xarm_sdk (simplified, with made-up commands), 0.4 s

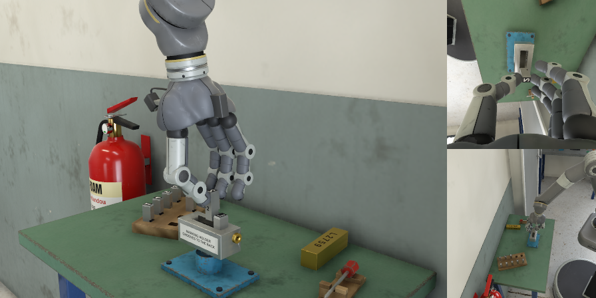R 469 196 147, 14 0 -99, 91 40 13, 14, tips 0 -10 174, 30 34 178, 0 27 179, -30 34 178. Camera 244 -449 377, 35 91 -23, 93 -37 0
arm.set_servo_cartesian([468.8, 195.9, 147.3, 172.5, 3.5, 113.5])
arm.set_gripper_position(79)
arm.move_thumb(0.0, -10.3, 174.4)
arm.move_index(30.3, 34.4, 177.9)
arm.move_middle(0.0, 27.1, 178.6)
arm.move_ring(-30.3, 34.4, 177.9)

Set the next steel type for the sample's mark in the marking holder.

arm.set_servo_cartesian([470.0, 194.6, 141.3, 172.5, 4.3, 113.4])
arm.set_gripper_position(1)
arm.move_thumb(0.0, -7.5, 173.1)
arm.move_index(30.3, 35.2, 178.4)
arm.move_middle(0.0, 21.7, 177.3)
arm.move_ring(-30.3, 35.2, 178.4)
